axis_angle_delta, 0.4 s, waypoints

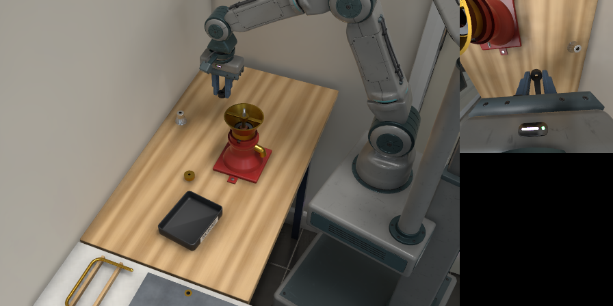R 525 104 135, 0 0 -100, 98 22 0, 24. Camera -199 1104 1194, 39 -56 -73, -82 -57 0

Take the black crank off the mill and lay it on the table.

position: 1.3 -0.9 -8.5; rotation: -0.30 -0.95 0.08 0.3; gripper: 0.0
